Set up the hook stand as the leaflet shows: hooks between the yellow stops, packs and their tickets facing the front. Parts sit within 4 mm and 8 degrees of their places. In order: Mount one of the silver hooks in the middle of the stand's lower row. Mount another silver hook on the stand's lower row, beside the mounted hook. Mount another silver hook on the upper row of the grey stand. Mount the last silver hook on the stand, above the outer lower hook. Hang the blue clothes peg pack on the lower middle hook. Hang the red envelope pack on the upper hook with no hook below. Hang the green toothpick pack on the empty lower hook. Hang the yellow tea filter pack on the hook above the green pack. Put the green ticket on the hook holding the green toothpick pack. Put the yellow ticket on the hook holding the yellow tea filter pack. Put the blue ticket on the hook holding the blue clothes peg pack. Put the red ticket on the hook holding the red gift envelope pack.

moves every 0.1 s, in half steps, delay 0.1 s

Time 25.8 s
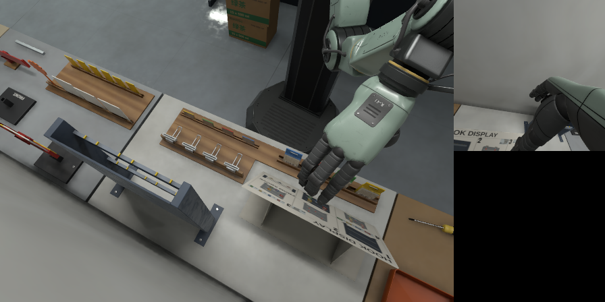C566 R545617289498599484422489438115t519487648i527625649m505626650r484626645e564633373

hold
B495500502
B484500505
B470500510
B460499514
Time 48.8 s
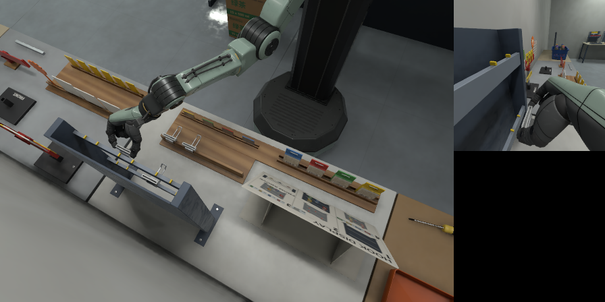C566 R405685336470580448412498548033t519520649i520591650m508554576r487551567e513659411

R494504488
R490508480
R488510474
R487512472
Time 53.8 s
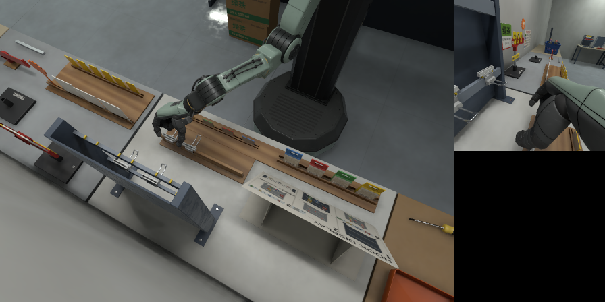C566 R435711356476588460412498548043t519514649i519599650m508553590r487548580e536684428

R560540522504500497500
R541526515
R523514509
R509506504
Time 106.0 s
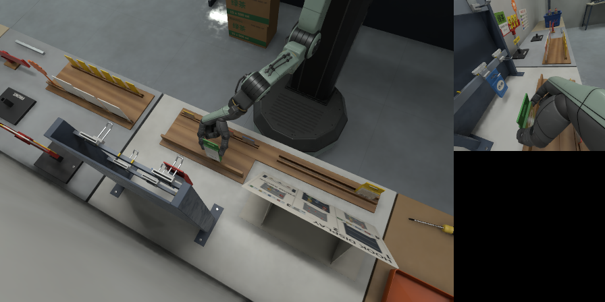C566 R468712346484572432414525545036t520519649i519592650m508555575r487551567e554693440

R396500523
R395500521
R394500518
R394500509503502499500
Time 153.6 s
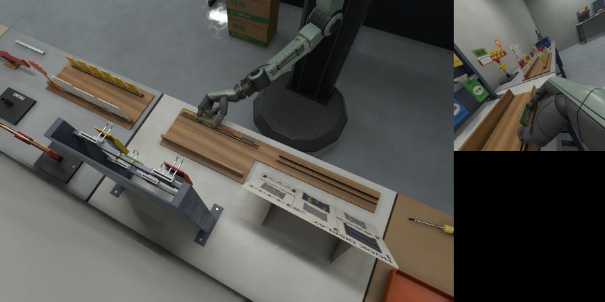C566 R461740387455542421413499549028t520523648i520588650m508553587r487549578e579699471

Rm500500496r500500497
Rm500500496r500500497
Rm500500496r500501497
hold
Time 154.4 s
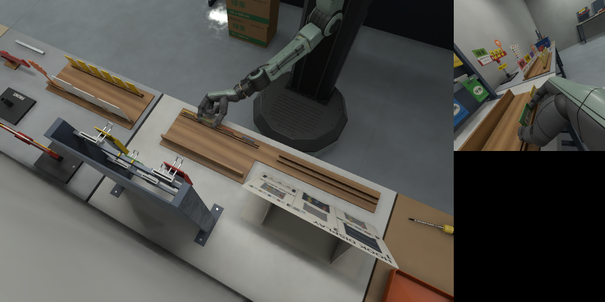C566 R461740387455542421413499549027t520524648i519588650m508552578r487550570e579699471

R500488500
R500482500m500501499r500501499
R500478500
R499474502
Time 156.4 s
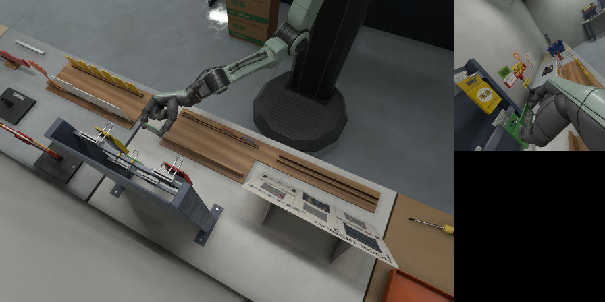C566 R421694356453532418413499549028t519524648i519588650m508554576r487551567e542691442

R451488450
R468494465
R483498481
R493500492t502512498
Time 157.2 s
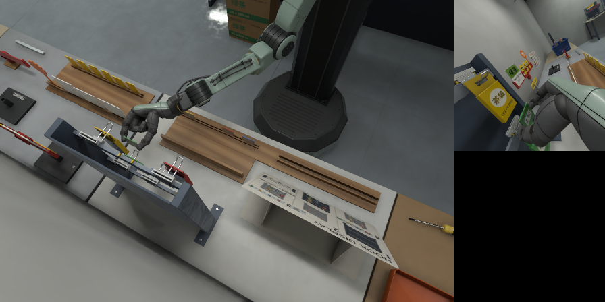C566 R409691344453532418413499549028t520524648i519588650m508554575r487551567e529682430

R474498452
R475498450498500499500
R482494463492500503500
R491494482485500508500
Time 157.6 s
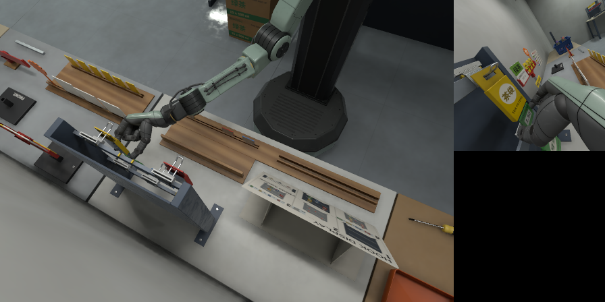C566 R404690335453531417413499549028t520524648i519588650m508554576r487551567e524675424

R495494491482500509500
R496496489487500505500
R495500487493500501500
R494502488
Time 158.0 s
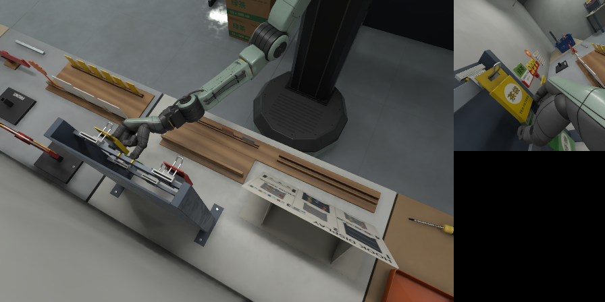C566 R402689331452519414413500549028t520524648i519588650m508554576r487551567e521673421

R495502491
R498504495
R498506499
R499504502
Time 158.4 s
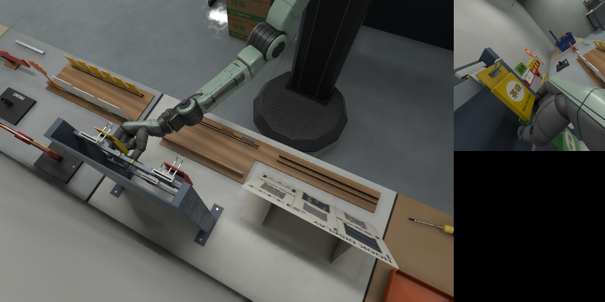C566 R401689329452518414413500549028t520524648i519588650m508554576r487551567e520670420

hold
R501500503
hold
R502500501504500500500
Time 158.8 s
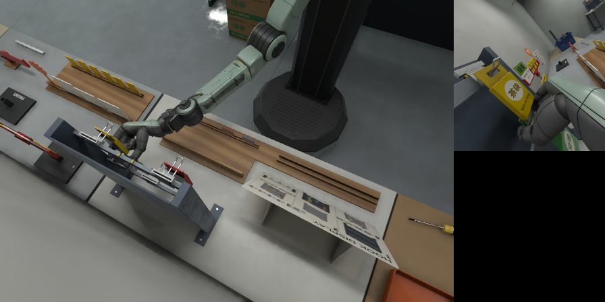C566 R401690329452518414413500549028t520524648i519588650m508554576r487551567e520670420

R500500500508500497500
R499500497512500493500
R497498496515500492500t500512498
R499498497512500494500
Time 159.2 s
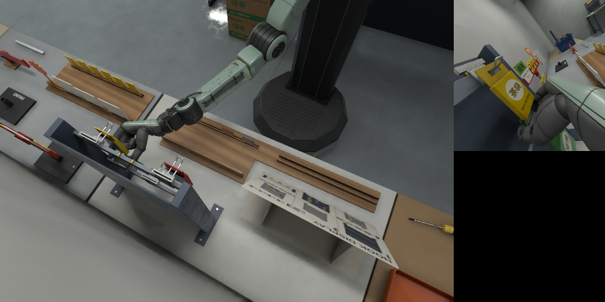C566 R401690329452524416413500549028t520524648i519588650m508554576r487551567e520670420

hold
hold
R500498500
R500498500503500499500
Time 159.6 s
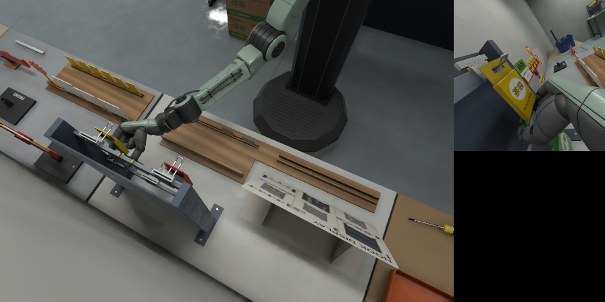C566 R401690329453530417413499549028t520524648i519588650m508554576r487551567e520670419

R499498497512500494500
R496498494520500490500
R497498492526500488500
R499500493527500486500
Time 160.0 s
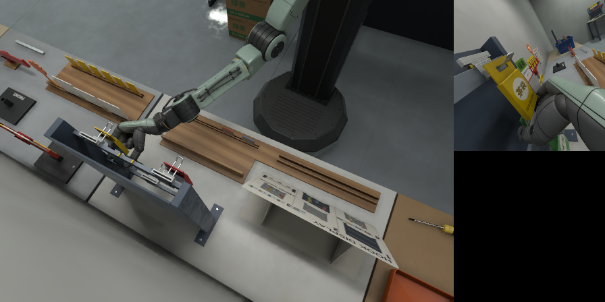C566 R401690328454538420413499549028t520524648i519588650m508554576r487551567e519668418

R498498495518500491500
hold
hold
hold
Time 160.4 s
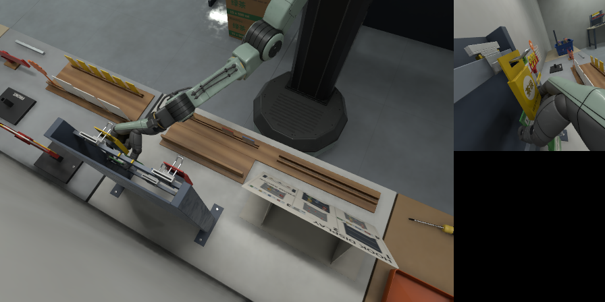C566 R401691328457551425413499549028t520524648i519588650m508554576r487551567e516665415

Rt500506499i501494499
Rt500499500i500499500
Ri500501500
hold
Rt500499500i500501500
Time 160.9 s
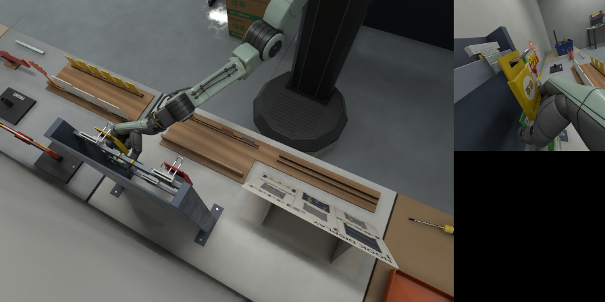C566 R401691328457551425413498549030t520522648i519589650m508554576r487551567e517665415

Ri500501500
Rt500496500i500504500
hold
Rm500499504r500499503
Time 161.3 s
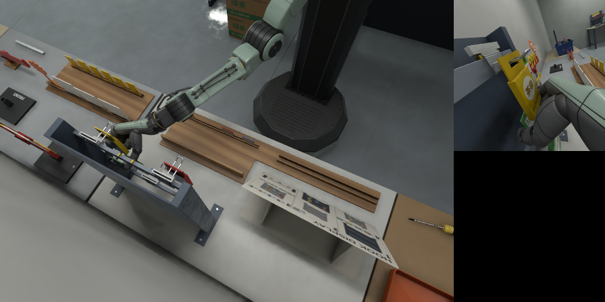C566 R401691328457551425413498549034t520520648i519592650m508554576r487551567e517665415

Ri500502500m500498508r500497507
R504500506m500498509r500497508
R509500518m500499508r500498508
R519500535m500500506r500500505
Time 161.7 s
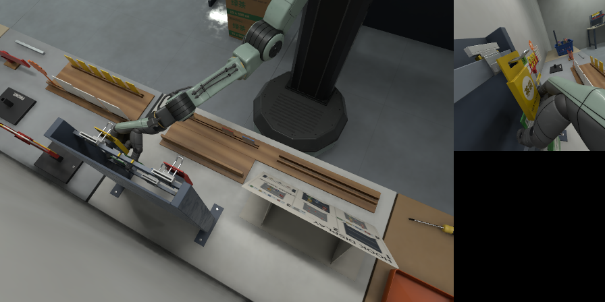C566 R401691329457551425413498549036t520518648i519594650m508552584r487548575e517665415

R529500556m500501504r500500504
R537502571
R543506582501500498500r500500501
R547516587504500497500m500500501
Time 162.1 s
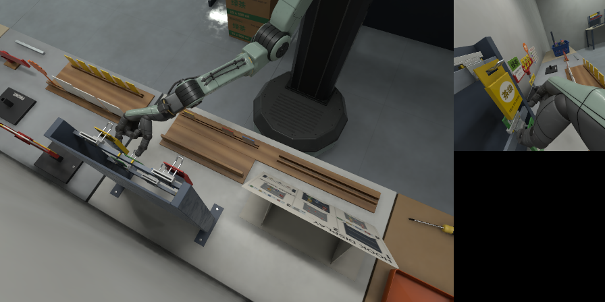C566 R408691342457551426413499549036t520518648i519594650m508553589r487548580e524676424

R548530585509498495500
R546544580512498494500
R544552574514500493500
R544558574515500492500
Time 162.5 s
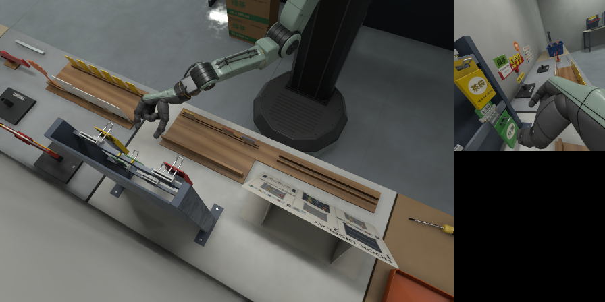C566 R419699360460558429412499548036t520518648i519594650m508552590r487548580e535687437

R543558572515500492500
R543558572517500493500
R545558573518500491500
R545558573515500492500
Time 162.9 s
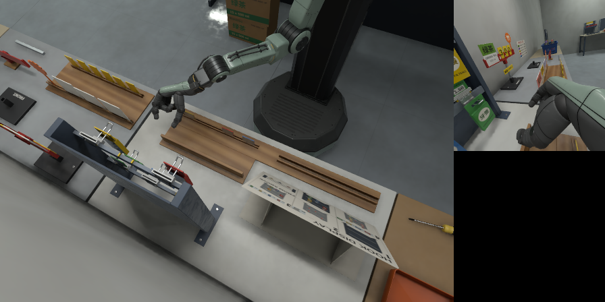C566 R429712376464568437412498548036t520518648i519594650m508552590r487548580e546693447

R545556573512500493500
R544552574512500494500
R542546569508500497500
R536540559504500497500
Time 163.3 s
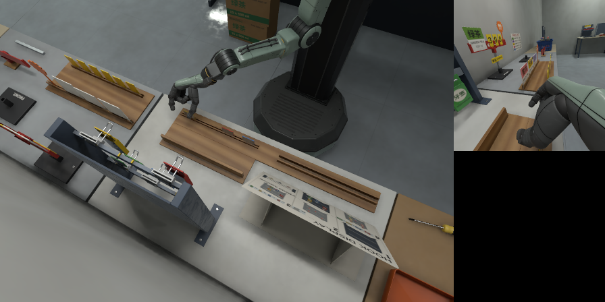C566 R439724393467576443412498548036t520518648i519594650m508552590r487548580e557697456

R525526541
R514514522
R507508508
hold
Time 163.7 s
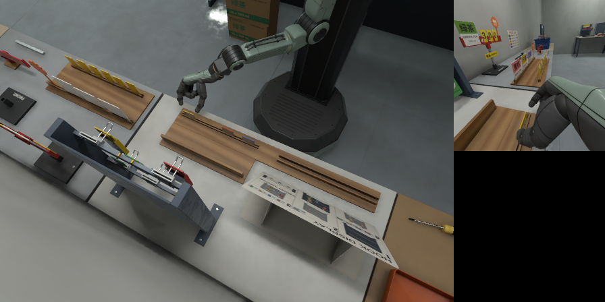C566 R445729400468576444412498548036t520518648i519594650m508552590r487548580e566698462

hold
R497504496t500499500i500501500
R495514493t500496500i500504500
R493526488
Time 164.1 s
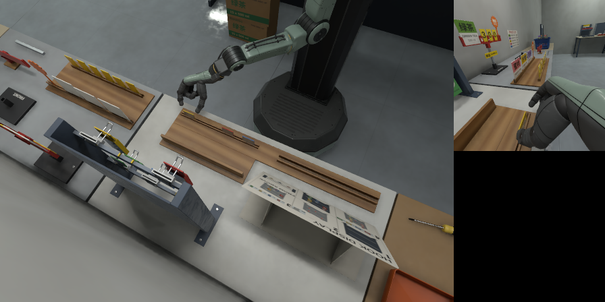C566 R444730400468576444412498548038t520517648i519596650m508552590r487548580e565698462

R493532483i500502500
R493528486
R497518492
R499508497
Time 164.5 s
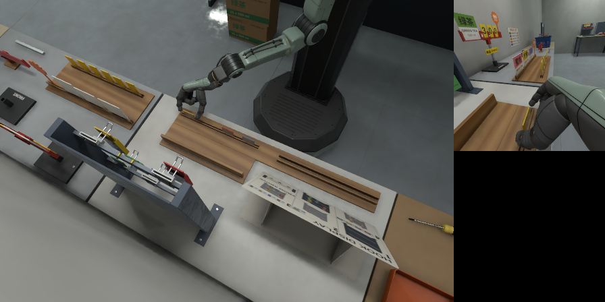C566 R443736397468576444412498548042t520514648i519598650m508552590r487548580e564698461

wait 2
Rt500503500i500498500
Rt500506500i500495500
hold
Rt500505500i500495500
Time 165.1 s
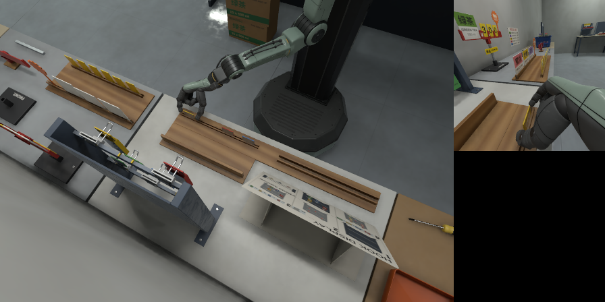C566 R443736397468576444412498548038t520516648i519596650m508552590r487548580e564698461

Rt500503500i500495500
Rt500503500
Rt500503500i500495500
Rt500503500i500496500
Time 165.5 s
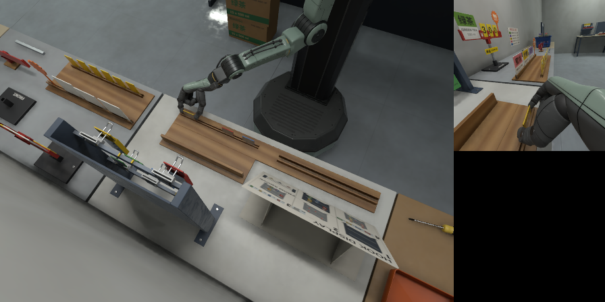C566 R443736397468576444412498548031t520521648i519590650m508552590r487548580e564698461

Rt500499500i500499500
Rt500505500i501496500m500500499r500500499
Rt501510499i502491499m500499496r500500496
Rt501513498i502488498
Rm500500496r500500496
R500496500t501513498i501487498m500500496r500500497
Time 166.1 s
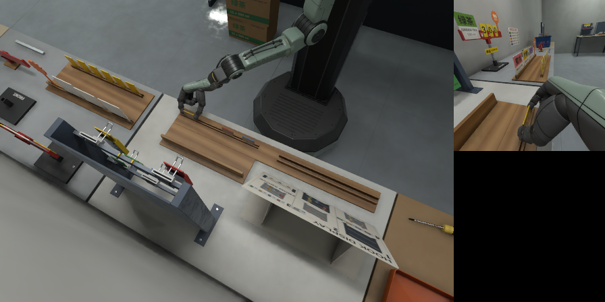C566 R443736397468576444412498548027t520524649i520588650m508552586r487548576e564698461

R500490500m500500496r500500497
R500482500m500500496r500501497
R498478499m500500496r500501497
R498474499
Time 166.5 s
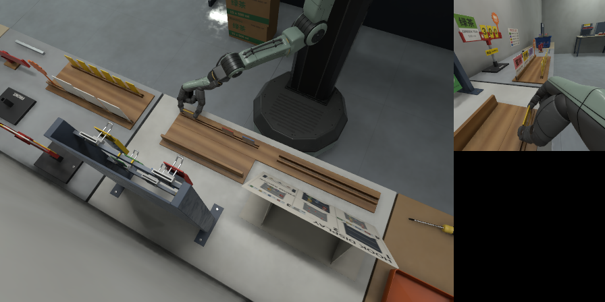C566 R443734397468576444412498548027t520524649i520587650m508552581r487549572e564698461

R498468499m500500497r500501497
R496456494
R493446488499500502500m500501498r500501498
R485432475497500501500
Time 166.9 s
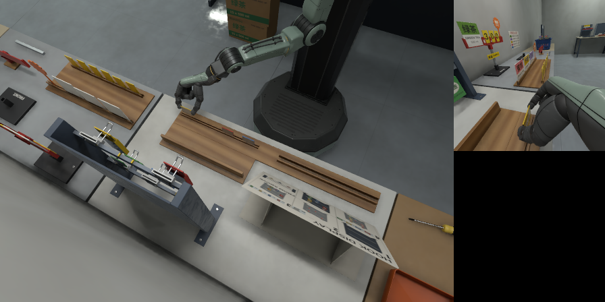C566 R442725396468576444412498548027t520524649i520587650m508552578r487550569e562698460

R478422463495500502500m500502498r500502499
R473416454495500502500
R473418454495500502500
R472414456494500504500
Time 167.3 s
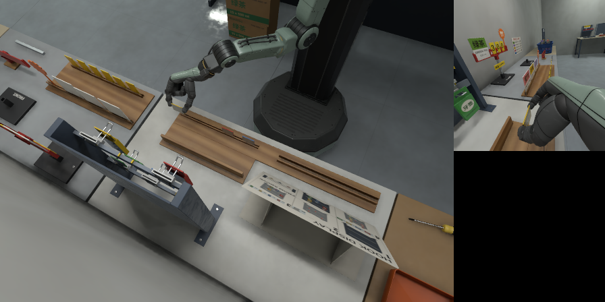C566 R436706387466573441413499548028t520524649i520587650m508554576r487552568e552696452

R472416456
R472416456496498503500
R472416456494498504500
R472416456494500504500
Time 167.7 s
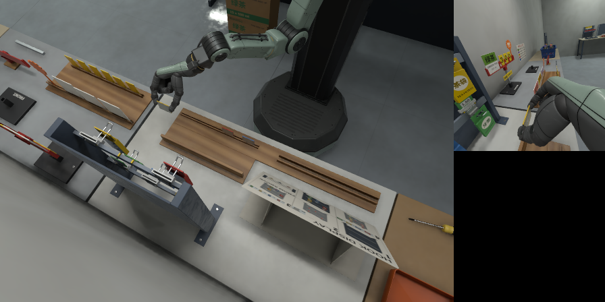C566 R430687377465570438412498548028t520524649i520587650m508554575r487552568e541691444

R473416454495500502500
R473416454495500502500
R474416457494500504500
R474416457494500504500
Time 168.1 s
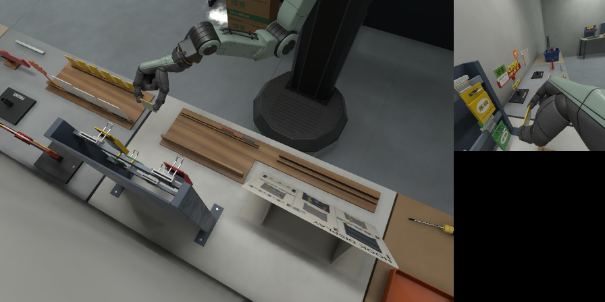C566 R424671368464567436412499548028t520524649i520587650m508554575r487552568e532685436

R472416456494500504500
R472418456
R471420453496500503500
R467424444494500504500
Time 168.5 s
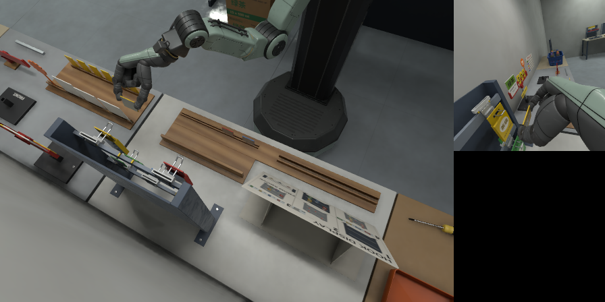C566 R418652358462564433412498548028t520524649i520587650m508554575r487552568e522675426

R465434439
R463450438
R464464441499500502500
R475478455
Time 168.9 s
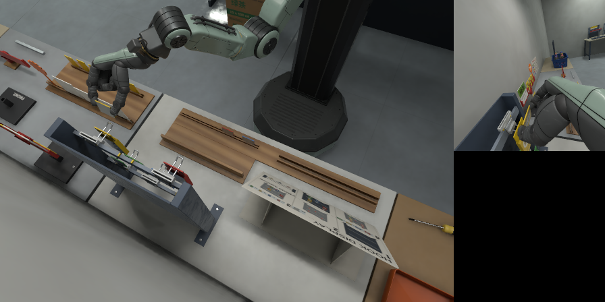C566 R410639345462562432412499548028t520524649i520587650m508554575r487552568e513662416

R485488471
hold
R499500497
hold
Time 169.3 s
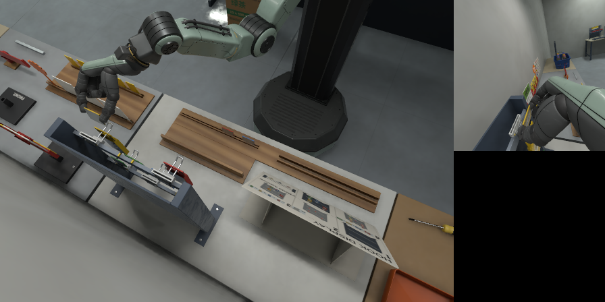C566 R407637339461562432412498548028t520524649i520587650m508554575r487552568e510656412

hold
R492504485491500505500
R483506470486500507500
R481508462489500504500
R481506462
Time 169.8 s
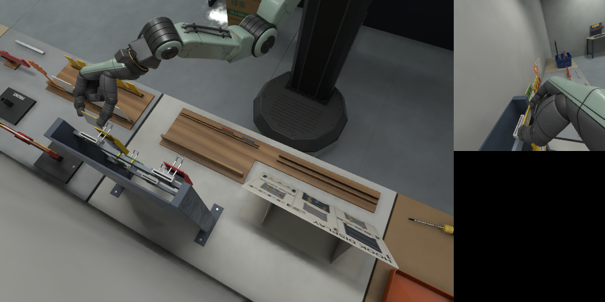C566 R404638335460556428412499548028t520524649i520587650m508554575r487552568e510655411

R486504473
R493504486
R498504495
R500504500
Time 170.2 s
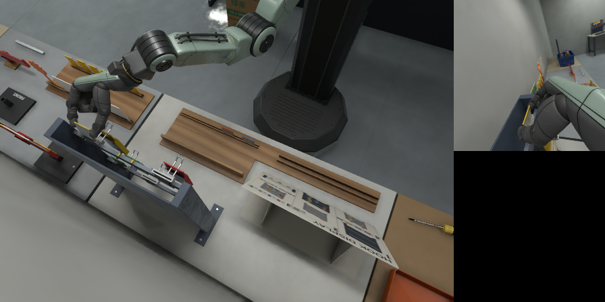C566 R402639330459556427412499548028t520524649i520587650m508554575r487552568e509652409

hold
R501502503
R501502503
R501502503
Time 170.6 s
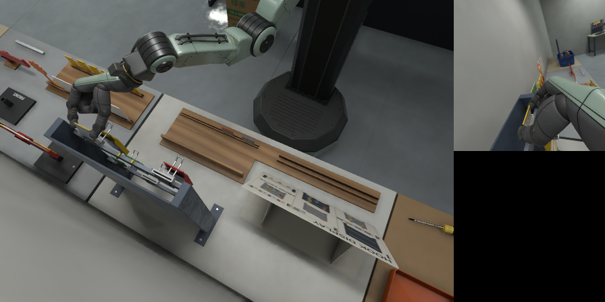C566 R402639330459556427412499548028t520524649i520587650m508554575r487552568e509653409

R500500500503500499500
R499500497508500497500
R498498495514500493500
R499498493518500491500
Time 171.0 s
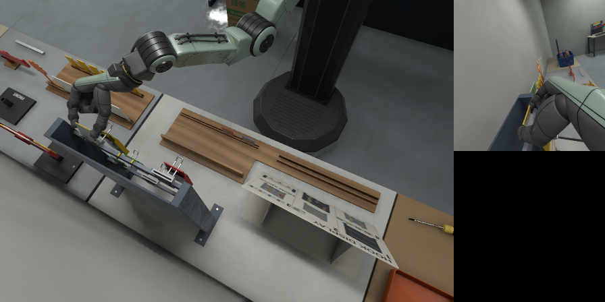C566 R402640330460558429412498548028t520524649i520587650m508554575r487552568e509651409

hold
R500498500504500497500
hold
R500498500
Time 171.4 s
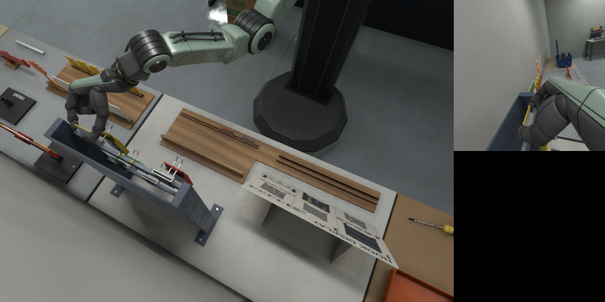C566 R402640329463565434412499548028t520524649i520587650m508554575r487552568e507647406

R498502499503500499500
R498500495511500496500
R495500491520500490500
R494498488527500486500
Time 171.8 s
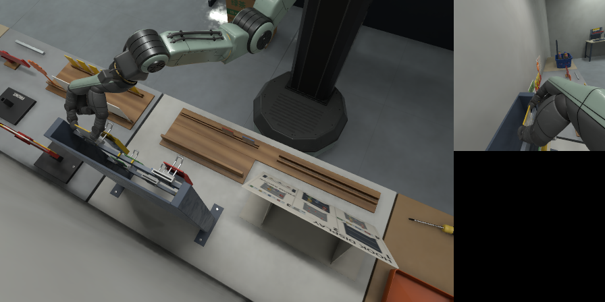C566 R401640329464568436412498548028t520524649i520587650m508554575r487552568e507644405

R495498491527500486500
R498498495517500493500
hold
hold
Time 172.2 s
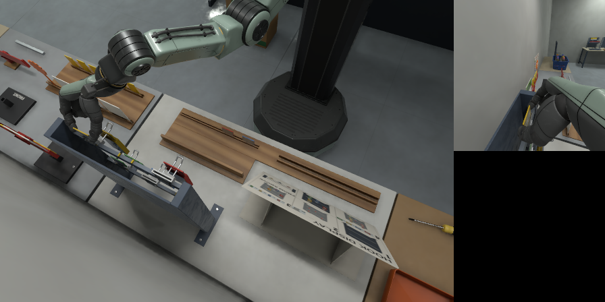C566 R400640328470581449412498548028t520524649i520587650m508554575r487552568e503631400

hold
Rt501507499i501494499
Rt500501500i500499500
Rt500499500i500501500
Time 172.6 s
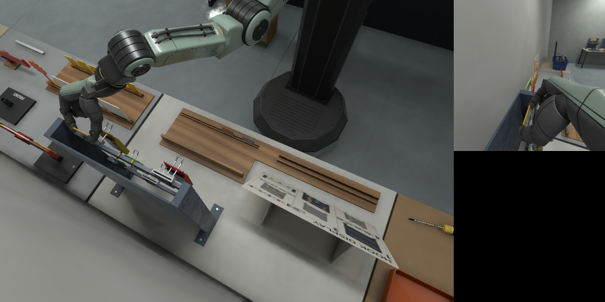C566 R400640328470581449412498548028t520523649i520588650m508554575r487552568e503631400

hold
Rt500499500i500501500
Rt500499500i500501500
Rt500495500i500505500m500500501r500500501
Rt500495500i500506500m500499506r500498505
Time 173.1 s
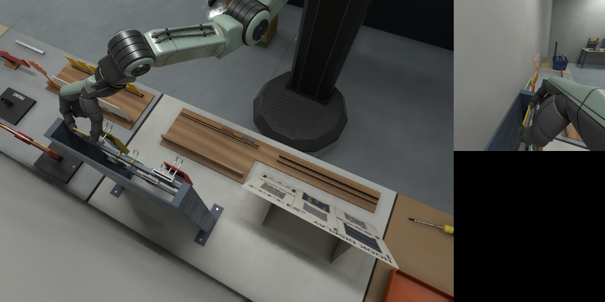C566 R400640328470581449412498548031t520521649i520590650m508554575r487552568e503631400

Ri500504500m500499507r500499506
Rt500499500m500500507r500499506
R504500506m500500507r500499506
R509496518m500500506r500498505
